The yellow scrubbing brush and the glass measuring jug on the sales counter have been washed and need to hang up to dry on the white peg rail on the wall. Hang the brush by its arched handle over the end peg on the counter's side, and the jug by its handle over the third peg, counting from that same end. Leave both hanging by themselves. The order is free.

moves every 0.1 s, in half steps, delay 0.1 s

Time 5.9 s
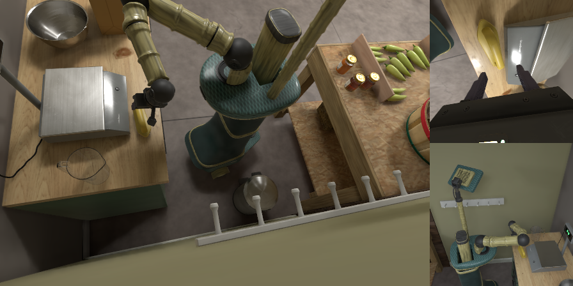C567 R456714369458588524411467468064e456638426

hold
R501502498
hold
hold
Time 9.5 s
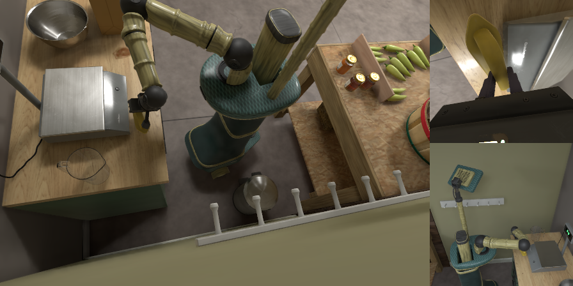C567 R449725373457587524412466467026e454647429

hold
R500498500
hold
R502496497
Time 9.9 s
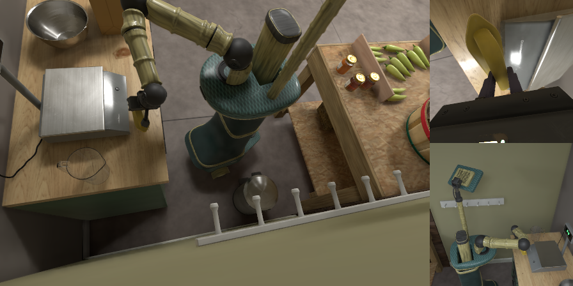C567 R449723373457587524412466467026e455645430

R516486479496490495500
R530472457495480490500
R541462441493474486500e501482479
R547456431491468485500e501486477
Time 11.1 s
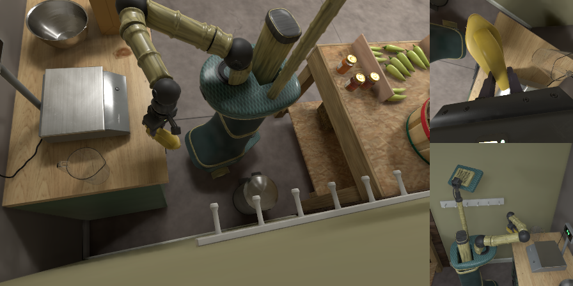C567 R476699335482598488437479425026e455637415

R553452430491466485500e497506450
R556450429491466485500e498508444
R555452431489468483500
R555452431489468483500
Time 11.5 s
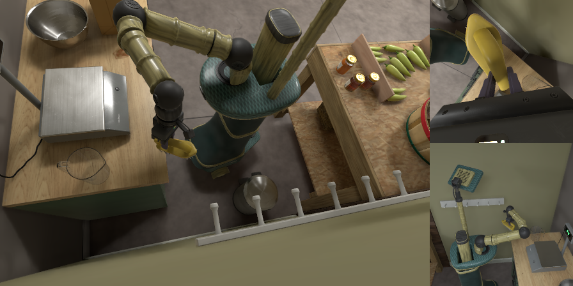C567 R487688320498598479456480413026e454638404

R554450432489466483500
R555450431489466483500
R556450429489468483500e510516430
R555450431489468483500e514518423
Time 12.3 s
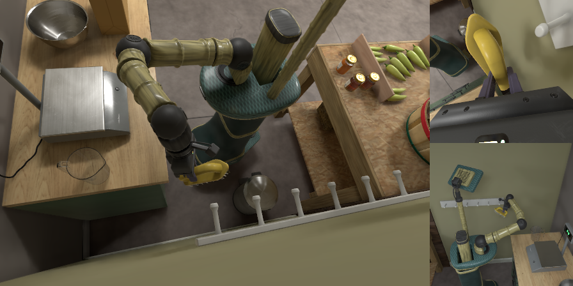C567 R510669288531591473493474404026e460642373

R509496472497498498500
R503496492498500499500
hold
hold
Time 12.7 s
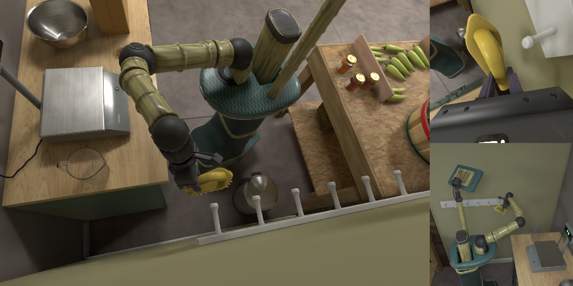C567 R511668283532591473495473404026e463642367

R501502477
R501502455
R503502452
R505500460
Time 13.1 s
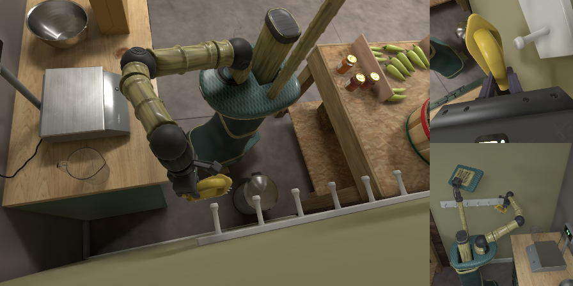C567 R511668277533591473495473404026e465642363

R512496467
R510496470
R504500469
R498500470498500499500
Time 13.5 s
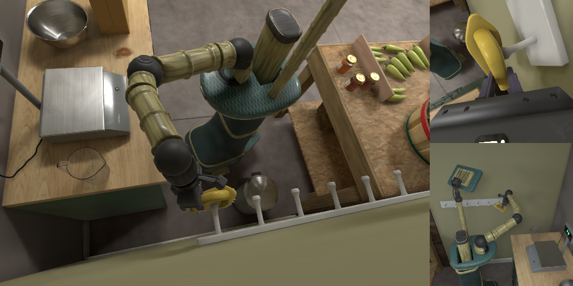C567 R514668269532591473495473404026e470642356

R501498469
R507496471
R510498470
R509500468
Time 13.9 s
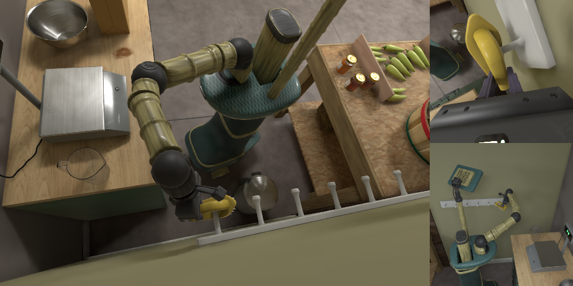C567 R514668263533590472495472404026e474642351

R506506473
R501510479
R496514488
R493516493
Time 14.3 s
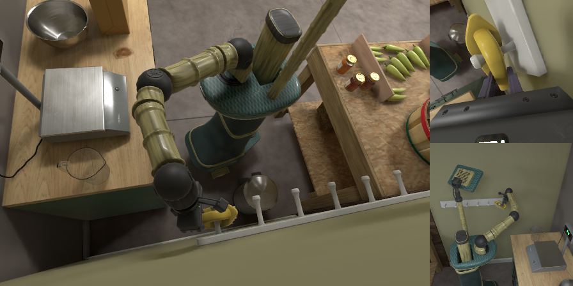C567 R514670257533590472495473404026e478642346

R497510498
R500502500
hold
hold
R500500500500500500516
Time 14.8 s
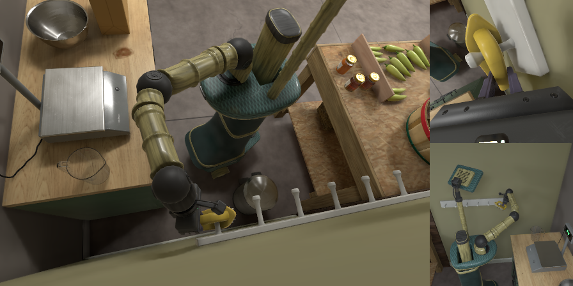C567 R514672256533590472495472404026e478644345

hold
hold
hold
R499496502
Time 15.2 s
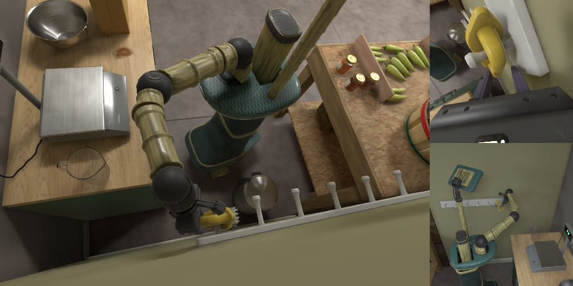C567 R514672256533590472495472404042e478644345

R493480507e500496500
R486462515
R481454529
R481456545
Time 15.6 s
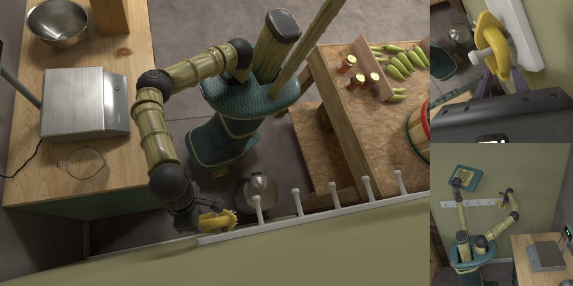C567 R512668258533590472495472404042e477642346

R481470559
R484482566
R487490556
R491494539
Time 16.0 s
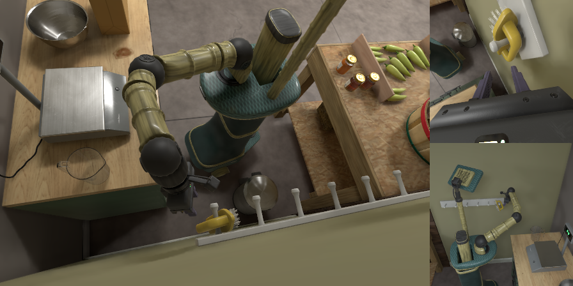C567 R508661269533590472495472404042e471639356

R497498519
hold
hold
hold
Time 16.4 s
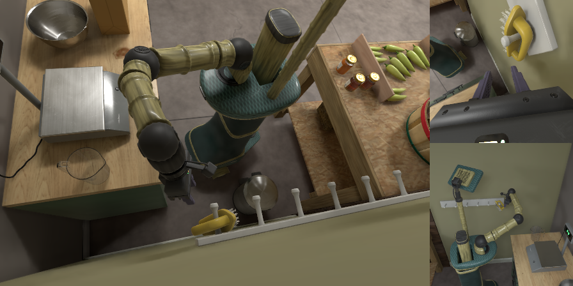C567 R507661275533590472495472404042e468638360

hold
hold
R474510514501504498500
R444520531502510494500
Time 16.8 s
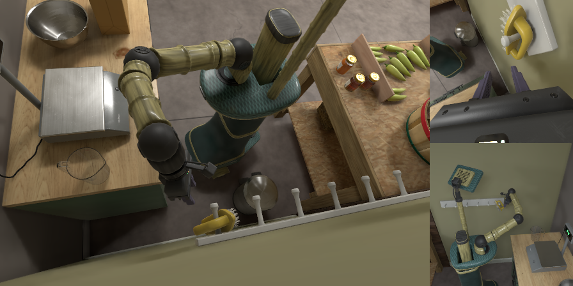C567 R507661275533590472495472404042e468638360

R420530546502514489500
R409534553502516489500
R403538554502516489500e459544571
R402538555503516488503e465548565
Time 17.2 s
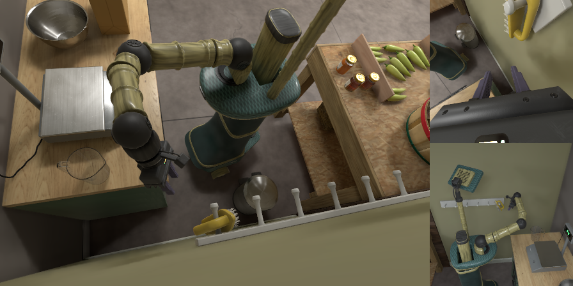C567 R491667283535589470484474405042e460645372

R399538556503516488500
R399540556505516489500
R401540557505516489500
R403538554502516489500
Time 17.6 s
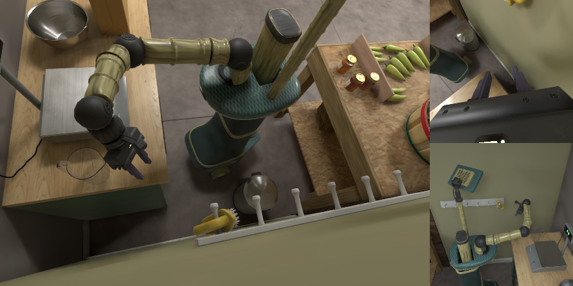C567 R469675296540586468471479407045e453654387

R400538554502518489500
R397538555504518491500
R400538554504516491500
R401540553505516489500
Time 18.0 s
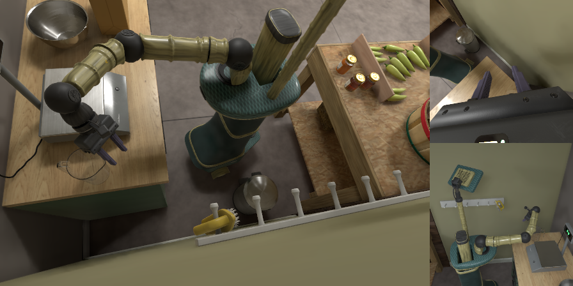C567 R447684308542583464457484411045e451661397

R400540554503516488500
R401540553502516489500
R412548548503516492500
R427556539503514492500
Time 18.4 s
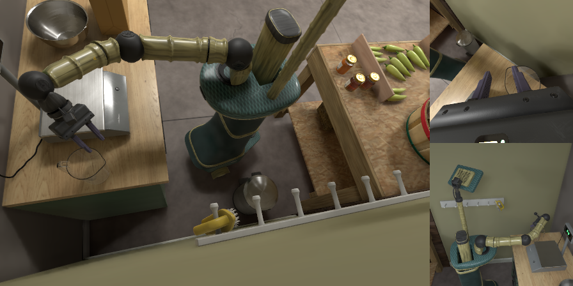C567 R426692320546580461446490417045e450665399

R456558519503508495500
R483550504
R499530497
hold
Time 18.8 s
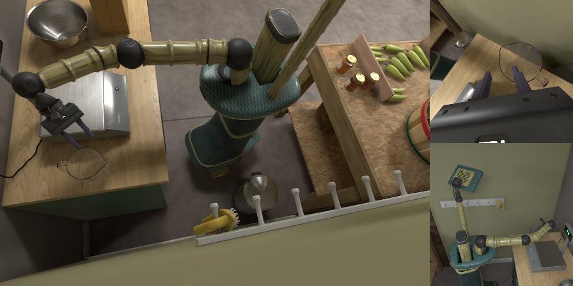C567 R415704325546578459440494420045e450669396

R500498500500502500500
hold
hold
hold
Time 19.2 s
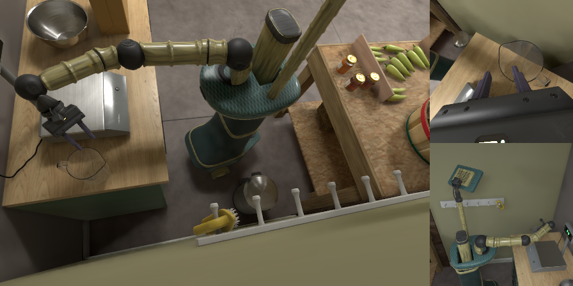C567 R415705325546579459439494421045e450670396

R502500501
R506512499
R513532492500502500500
R518544488500504500497
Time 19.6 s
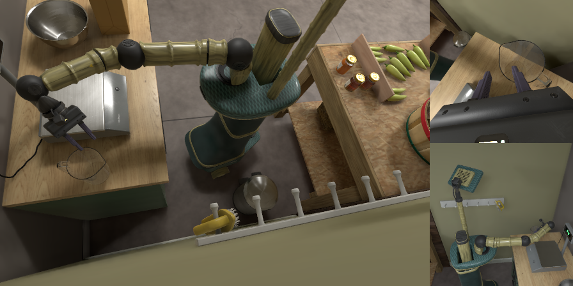C567 R416707324546579459439494421045e450670397

R520546487
R519538486
R520534484500500500495
R518530483500500500490
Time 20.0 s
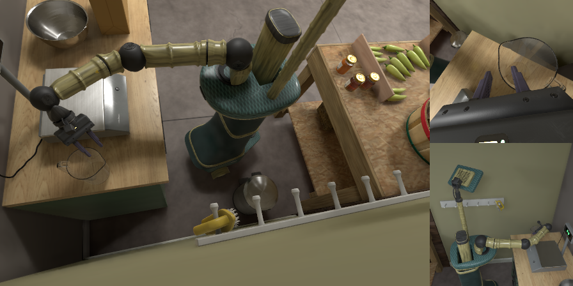C567 R420717321545579458438494422037e450677400

R516526487e504526501
R511518490
hold
R501500498
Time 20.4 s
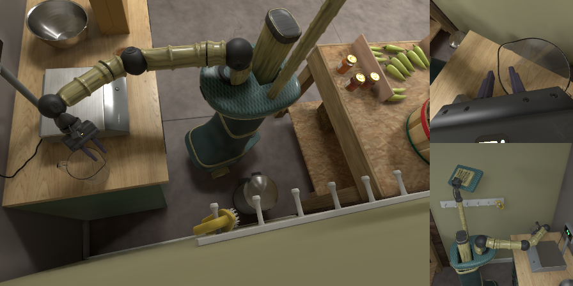C567 R423722319545579458438494422032e451682400

R500498500500502500494
hold
hold
hold
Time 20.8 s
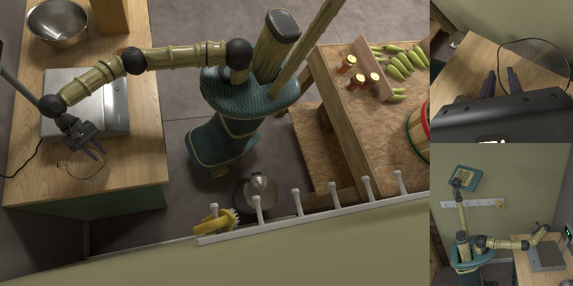C567 R423722319545579458437494422026e451682400

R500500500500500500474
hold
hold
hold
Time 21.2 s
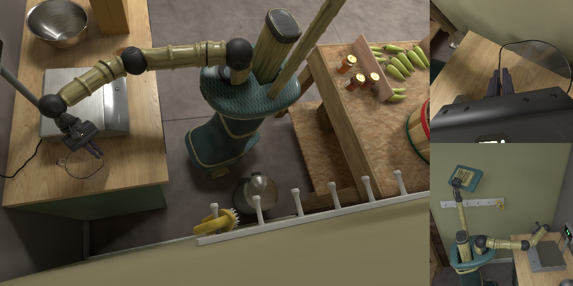C567 R423722319545579458437494422006e451682400

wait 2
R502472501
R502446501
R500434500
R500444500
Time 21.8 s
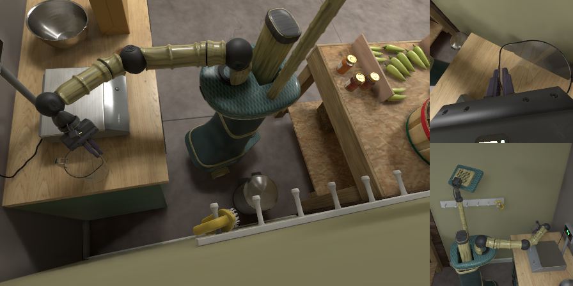C567 R423717319545579458437495422007e450679400

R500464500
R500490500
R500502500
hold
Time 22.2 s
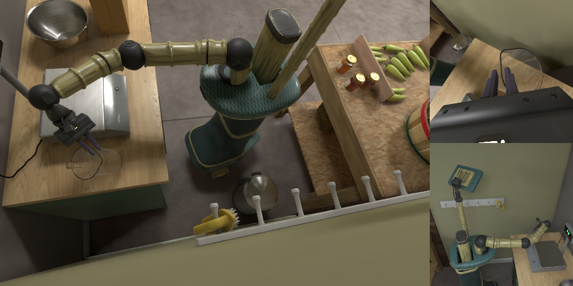C567 R423709319545579458437494422016e450675400

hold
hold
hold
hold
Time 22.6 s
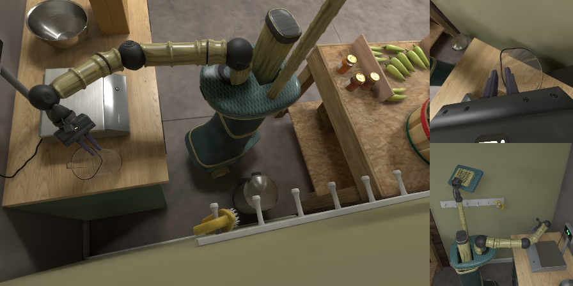C567 R423709319545579458437494422012e450675400

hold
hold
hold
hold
